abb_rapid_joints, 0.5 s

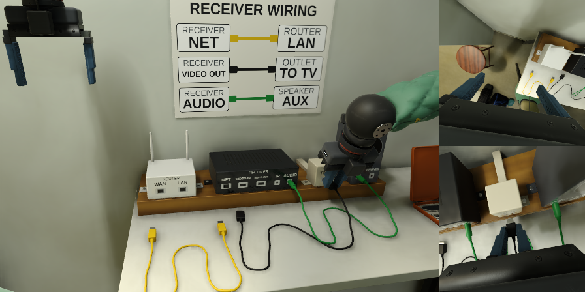R joints 118 40 -114 132 -104 73 -82, 634 -91 874, 42 -3 -91, -7 -100 0, 19. L joints 146 63 -126 99 115 -101 31, 684 495 1130, 0 0 -100, 0 -100 0, 110. Torso joints 469. Camera 62 329 1213, 91 -21 -36, -23 -97 1
T_ROB_R: MoveAbsJ [118.0,39.7,-114.1,131.7,-103.8,73.5,-82.4], vmax, fine, tool0;
T_ROB_R: g_MoveTo 18.9;
T_ROB_L: MoveAbsJ [146.0,63.3,-126.4,99.3,114.5,-101.3,30.7], vmax, fine, tool0;
T_ROB_L: g_MoveTo 110.0;
Set_torso [468.9];

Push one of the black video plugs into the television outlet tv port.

T_ROB_R: MoveAbsJ [117.6,39.7,-114.4,129.5,-103.7,72.8,-84.6], vmax, fine, tool0;
T_ROB_R: g_MoveTo 0.0;
T_ROB_L: MoveAbsJ [145.9,63.3,-126.4,99.3,114.5,-101.2,30.7], vmax, fine, tool0;
